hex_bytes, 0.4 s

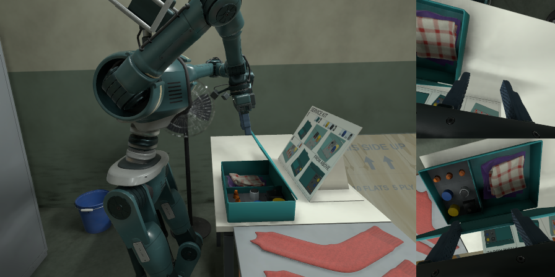R 123 232 905, 17 99 0, -2 0 100, 80. L 148 283 1152, 0 100 -1, -1 1 100, 50. Base. Camera 1309, -1 28 96, 100 3 0

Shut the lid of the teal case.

B1D7EFA337FD7F58014CF8008008008008008008BE800800800
